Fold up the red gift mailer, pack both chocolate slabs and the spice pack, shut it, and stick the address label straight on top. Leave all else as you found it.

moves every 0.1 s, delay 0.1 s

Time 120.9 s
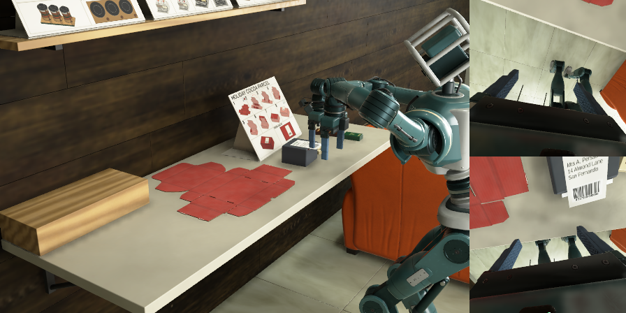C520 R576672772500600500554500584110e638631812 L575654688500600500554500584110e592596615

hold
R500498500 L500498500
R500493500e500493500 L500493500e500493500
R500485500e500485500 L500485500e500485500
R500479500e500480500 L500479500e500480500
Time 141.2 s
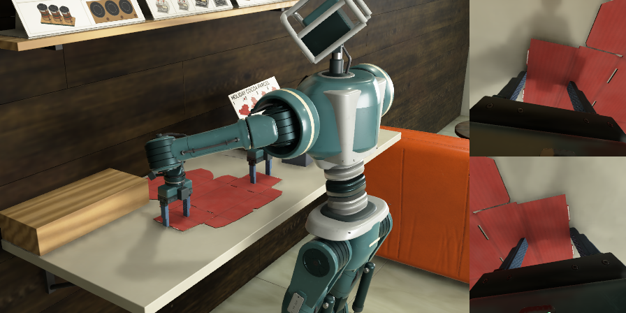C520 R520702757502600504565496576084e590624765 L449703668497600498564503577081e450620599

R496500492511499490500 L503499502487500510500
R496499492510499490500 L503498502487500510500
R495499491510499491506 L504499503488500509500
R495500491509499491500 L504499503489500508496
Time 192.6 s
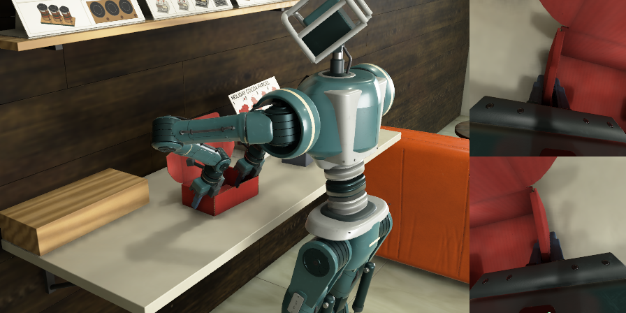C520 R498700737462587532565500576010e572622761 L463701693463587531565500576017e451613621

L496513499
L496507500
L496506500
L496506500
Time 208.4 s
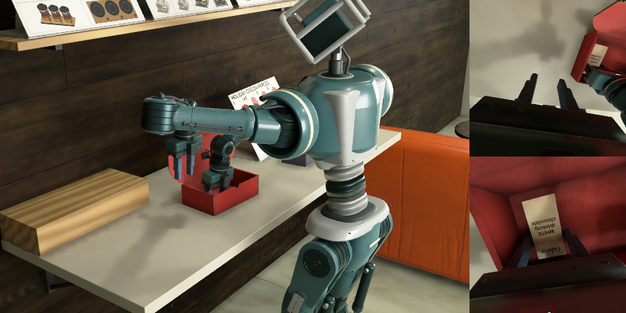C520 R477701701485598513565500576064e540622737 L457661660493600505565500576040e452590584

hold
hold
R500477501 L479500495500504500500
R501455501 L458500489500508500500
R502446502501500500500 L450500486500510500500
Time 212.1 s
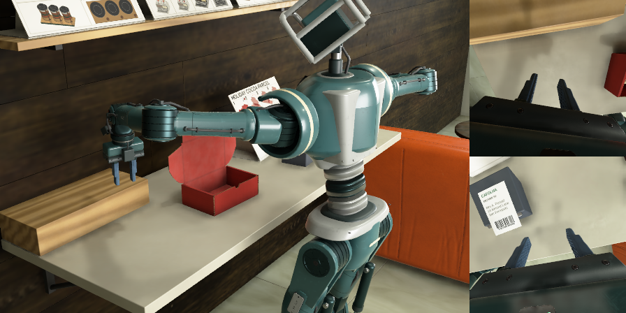C520 R606674815471593522562501579070e660606740 L414661650495600508584500554040e453593581

R536506535
R533516535500500500500
R529523532
R518516520501500500500
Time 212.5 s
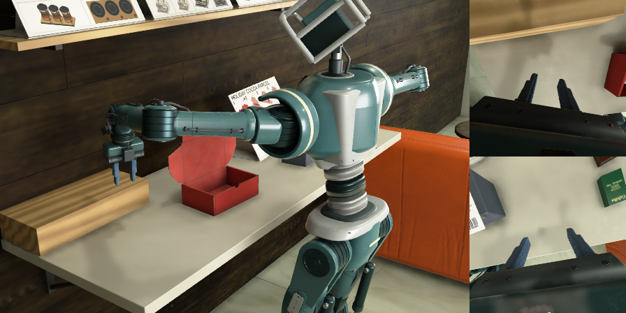C520 R621678830470593522561501579073e655606747 L414661650495600508584500554040e453593581

hold
L500500499
hold
hold
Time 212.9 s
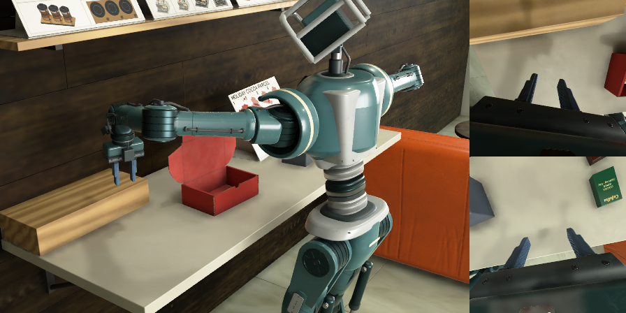C520 R624681833470593523561500579073e650605751 L414661649495600508584500554040e453593581

B500498501
B500494504
B500489506
B500485509
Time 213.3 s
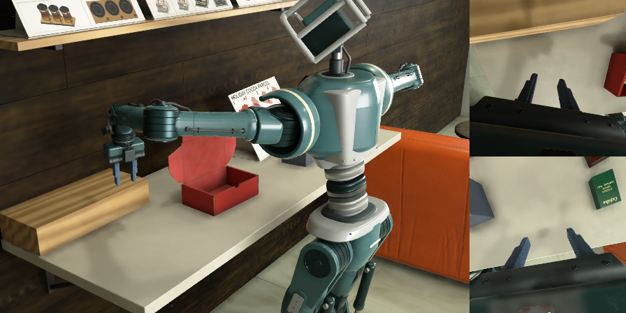C520 R624681835470593523561500580073e651605752 L415661649495600508584500555040e454593581

B499481511
B499478513
B500474515
B500471517
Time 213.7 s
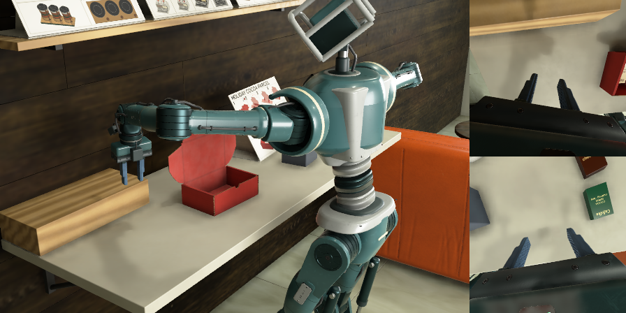C520 R623681843469593522558500582073e652605760 L420661650495600508582500558040e461593583

B500468518
B500467520
B500465521
B499464521
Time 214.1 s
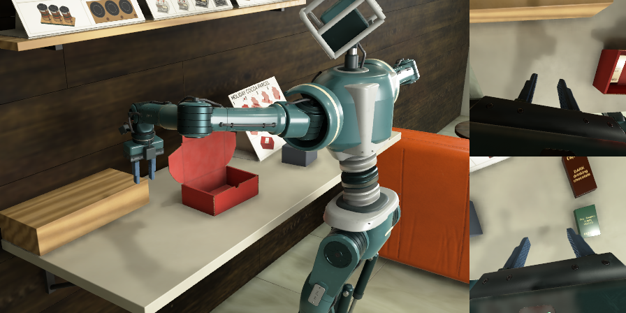C520 R620681857468593520553500585073e654605775 L429661653494600507578500562040e473593588

B499462522
B500463522
B500463522
B500464521
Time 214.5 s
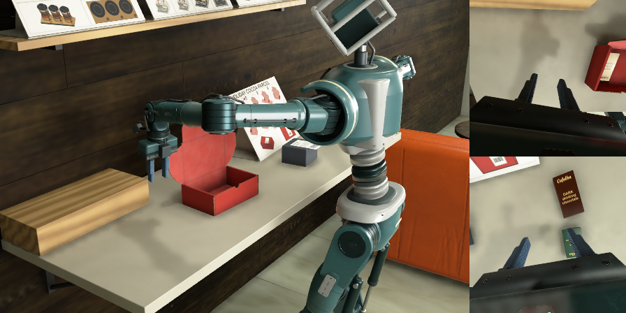C520 R616681872467593517547500588073e656605793 L439661656494600507574500567040e487593593

B500465521
B500467520
B500470518
B499473516
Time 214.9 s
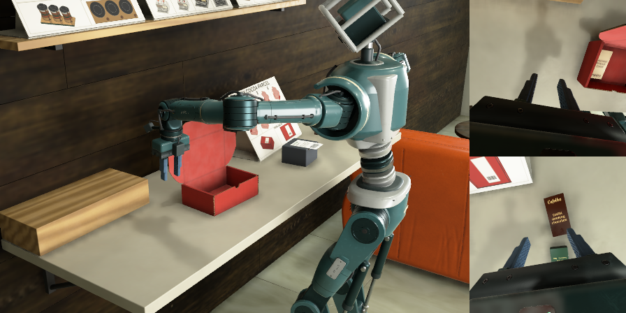C520 R611681886466593515541500591073e655605810 L448661659494600506570500572040e501593600

B499475515
B500479512
B500482510
B500486508
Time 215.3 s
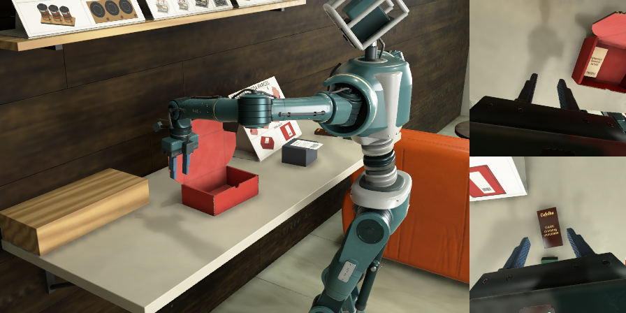C520 R607681895465593514538500593073e655605821 L454661661493600506566500575040e510593605

B500490506
B500495503
hold
hold
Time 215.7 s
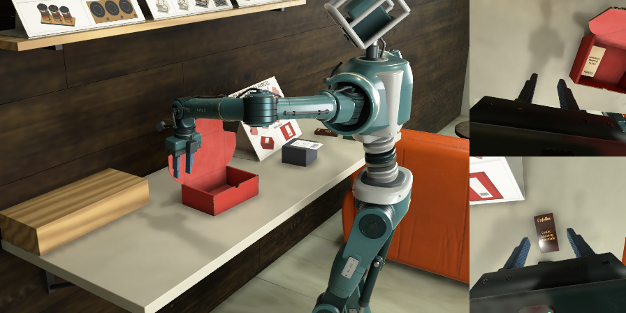C520 R606681898465593513536500593073e655605826 L456661662493600506565500576040e513593607

hold
L500500500
hold
hold
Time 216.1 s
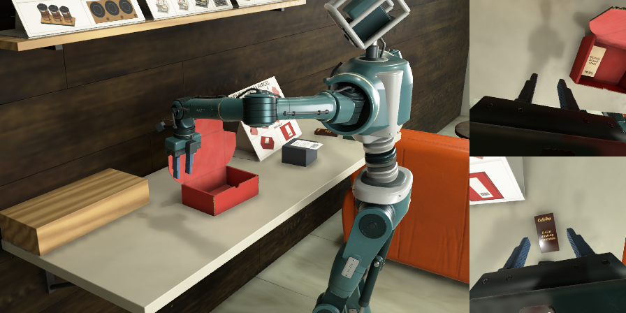C520 R606681898465593513536500593073e655605826 L456661662493600506565500576040e513593607

R496518498500501500500
R494534496500503500497
R496536497
R498530498500501500496
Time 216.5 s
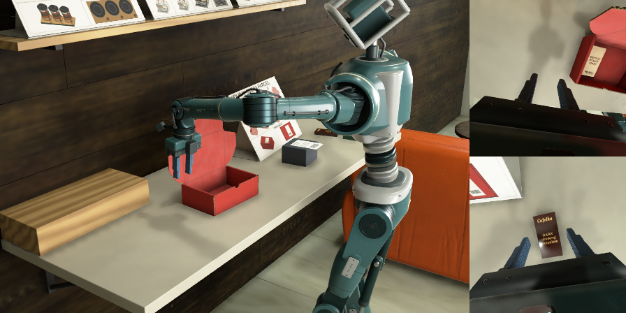C520 R604690897465593514539500592070e651606828 L456661662493600506565500576040e513593607

R499525499
R500522499
R501513500
R501505500
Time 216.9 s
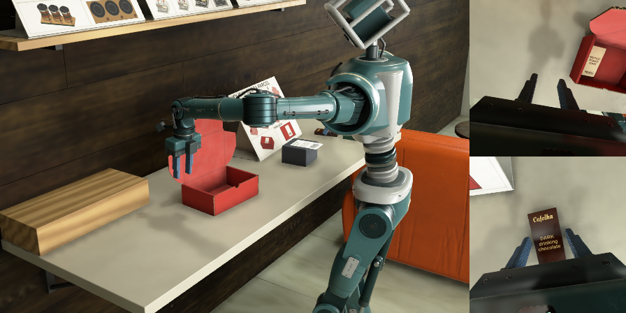C520 R604701897466593515539500592068e644608830 L456661662493600506565500576040e513593607

hold
R500499500500501500492
hold
R500500500
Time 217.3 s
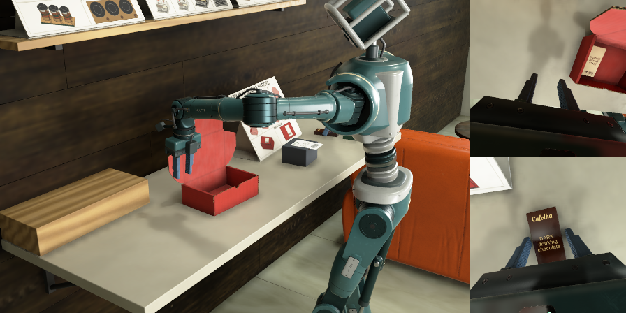C520 R604701897466593515539500592064e643608830 L456661662493600506565500576040e513593607

R500500500500500500492
hold
R500500500500500500492
hold
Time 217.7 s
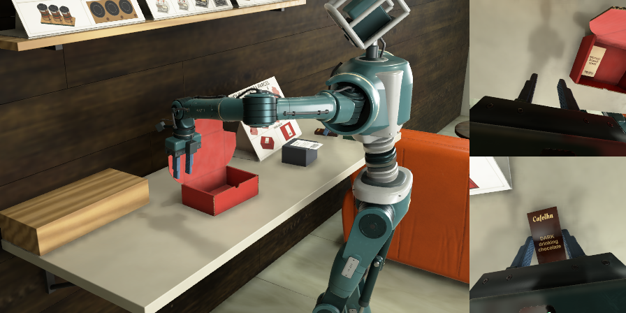C520 R604701897466593515539500592054e644608830 L456661662493600506565500576040e513593607

hold
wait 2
R499477500500499500500
R498454499
R498445497
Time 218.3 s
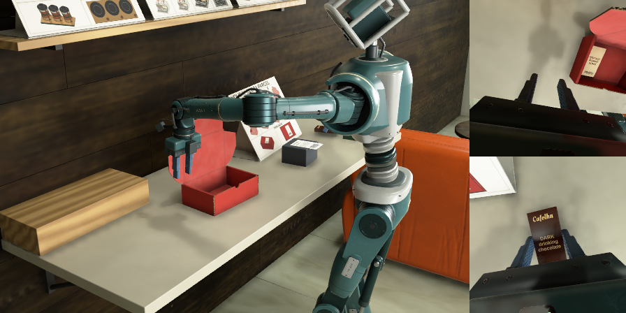C520 R603695897466593515539500592054e646607829 L456661662493600506565500576040e513593607

R496449492
R488463479500501500500
R480479465500502500500e523495488 Le500501500
R475490457500502500500e518495490
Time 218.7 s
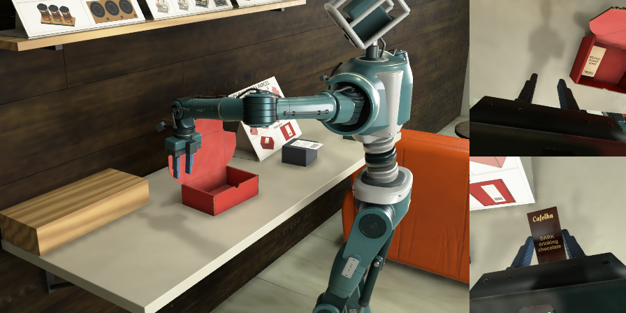C520 R600676890466593515540500592054e660605824 L456661662493600506565500576040e513593607

R474497454500502500500
R473499454500502501500
R474500454499502501500
R474500454499502500500
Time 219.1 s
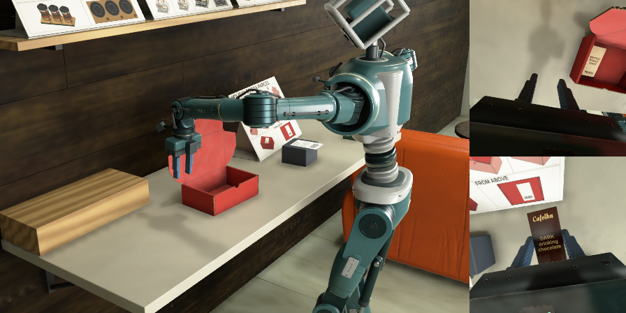C520 R588674870466593517543499590054e666603820 L456661662493600506565500576040e513594607

R474499454500502500500
R474499453500502500500
R474499454499502500500
R474500454499502500500
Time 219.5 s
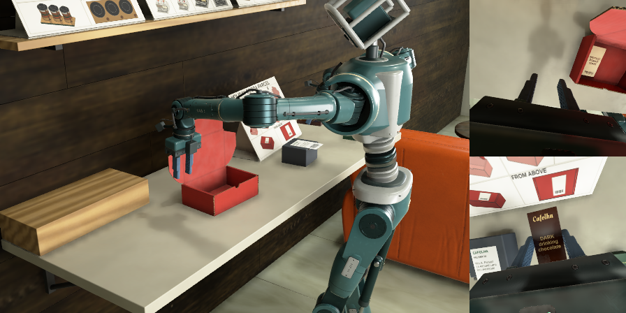C520 R576674850467593518546499589054e665602821 L456661662493600506565500576040e513594607

R475499455500502500500
R475499454500502500500
R474499455499502501500
R474499454499502501500
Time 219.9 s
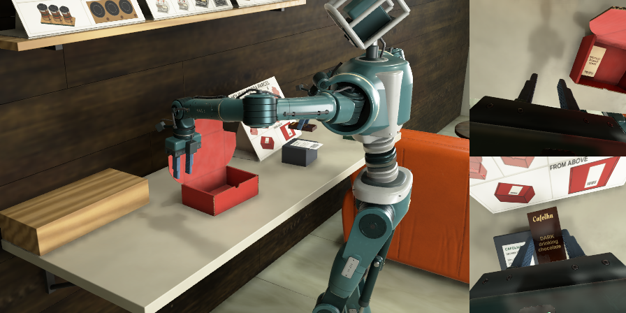C520 R565674829467593519548499587054e656603826 L456661662493600506565500576040e513594607

R474500454499502500500
R474500455500502500500e452504513
R474499454500502500500e447503510
R474498454500502500500e443504506
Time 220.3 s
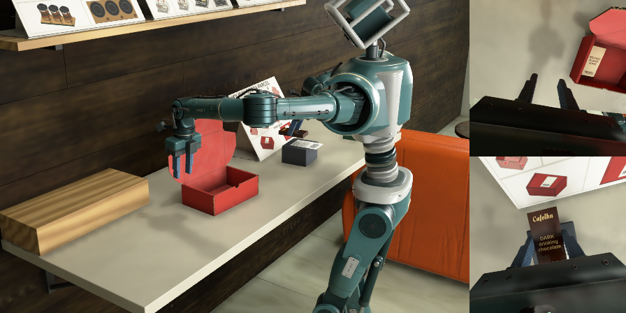C520 R553674809468593519551500586054e638606832 L456661662493600506565500576040e513593607

R474500454500502500500e439505501
R474499454500502500500
R474499454499502500500
R474499454499502500500
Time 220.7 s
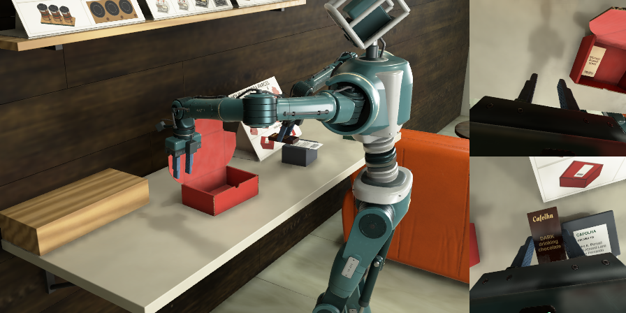C520 R541674789469593520554500584054e612608832 L456661662493600506565500576040e513593607

R474500455500502500500
R474500454500502501500e443506473
R474499454500502501500e446505468
R473498455500502500500e451504466
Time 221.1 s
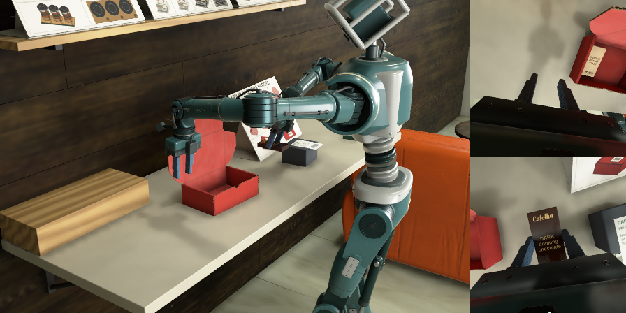C520 R529674769469593521557500582054e586612823 L456661662493600506565500576040e513593607

R472499455499502500500e456505463
R470499457499502501500e461504461
R468500459500502501500e465505459
R464500462500502500500e469503458
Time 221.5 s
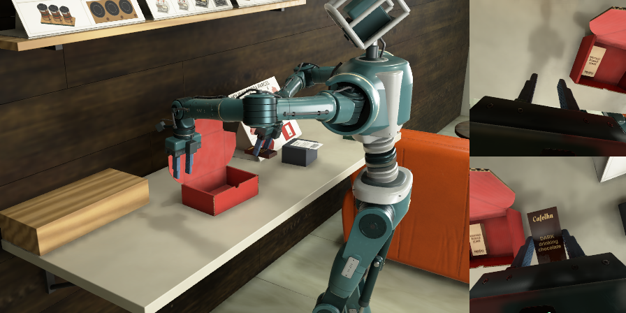C520 R516674749470593522560500580054e566614807 L456661662493600506565500576040e513594607

R462499463500503500500e472501456
R461499465500503501500e476501455
R461501466500503501500e480502454
R463507469499503501500e484505455
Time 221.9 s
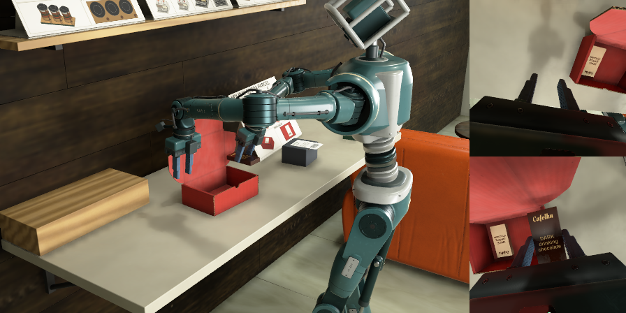C520 R499674733472593524564499577054e553615787 L456661662493600506565500576040e513594607

R469512474499502501500e489507460
R482509486
hold
hold
